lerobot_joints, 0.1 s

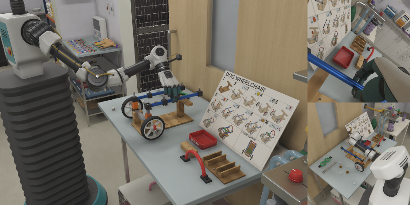R joints 27 42 72 -1 -101 85, 408 -648 163, 2 -3 -100, -28 -96 2, 11, tips 15 34 124, 23 59 125, 6 60 125, -10 43 56, -22 42 51. Torso joints 436. Base. Camera -462 -1568 734, 57 70 -42, 76 -65 -5
{"j1.pos": 27.1, "j2.pos": 42.4, "j3.pos": 71.8, "j4.pos": -1.4, "j5.pos": -101.1, "j6.pos": 85.4, "grip.pos": 11, "thumb_x.pos": 14.6, "thumb_y.pos": 33.9, "thumb_z.pos": 124.0, "index_x.pos": 23.3, "index_y.pos": 59.3, "index_z.pos": 125.4, "middle_x.pos": 5.9, "middle_y.pos": 59.9, "middle_z.pos": 125.0, "ring_x.pos": -10.4, "ring_y.pos": 43.1, "ring_z.pos": 55.9, "little_x.pos": -22.2, "little_y.pos": 41.6, "little_z.pos": 50.6, "t1.pos": 435.7, "forward.pos": 0.0, "left.pos": 0.0, "turn_left.pos": 0.0}

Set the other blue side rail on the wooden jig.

{"j1.pos": 26.6, "j2.pos": 42.6, "j3.pos": 72.4, "j4.pos": -1.1, "j5.pos": -101.4, "j6.pos": 85.8, "grip.pos": 0, "thumb_x.pos": 17.3, "thumb_y.pos": 48.9, "thumb_z.pos": 119.0, "index_x.pos": 22.1, "index_y.pos": 50.5, "index_z.pos": 122.4, "middle_x.pos": 5.5, "middle_y.pos": 52.5, "middle_z.pos": 121.9, "ring_x.pos": -10.5, "ring_y.pos": 43.3, "ring_z.pos": 55.9, "little_x.pos": -21.7, "little_y.pos": 41.7, "little_z.pos": 50.9, "t1.pos": 435.8, "forward.pos": 0.0, "left.pos": -0.1, "turn_left.pos": 0.0}
